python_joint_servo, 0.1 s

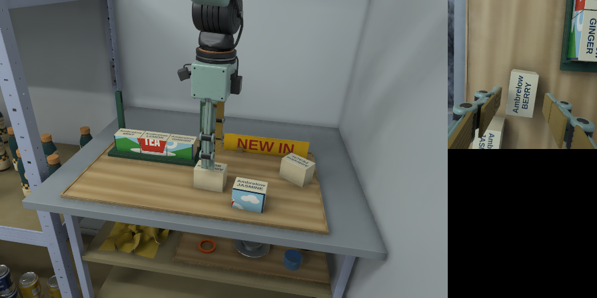R joints 12 43 96 0 41 81, 833 -175 111, 1 0 -100, 100 -7 1, 70. Torso joints 151. Camera 116 -294 520, 87 11 -48, 15 -99 5
arm.servo_j([0.217, 0.751, 1.672, 0.006, 0.713, 1.420])
arm.gripper.move(0.070)
torso.move(0.151)

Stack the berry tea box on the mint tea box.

arm.servo_j([0.213, 0.752, 1.670, -0.004, 0.715, 1.431])
